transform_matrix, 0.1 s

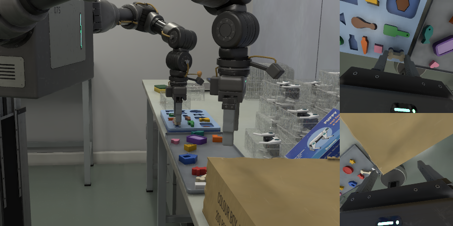R 582 -206 204, 0 0 -100, 0 -100 0, 110. L 328 496 59, 0 -1 -100, 33 -95 0, 44. Camera 656 -1138 452, -21 95 -22, 98 22 2
right matrix: 1.000 -0.001 0.000 0.582 -0.001 -1.000 0.000 -0.206 0.000 0.000 -1.000 0.204; gripper: 0.110
left matrix: 0.946 0.325 -0.004 0.328 0.325 -0.946 -0.005 0.496 -0.005 0.004 -1.000 0.059; gripper: 0.044

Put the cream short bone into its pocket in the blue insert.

right matrix: 1.000 -0.002 0.000 0.582 -0.002 -1.000 0.000 -0.206 0.000 0.000 -1.000 0.204
left matrix: 0.944 0.330 -0.002 0.327 0.330 -0.944 -0.003 0.496 -0.003 0.002 -1.000 0.053; gripper: 0.034
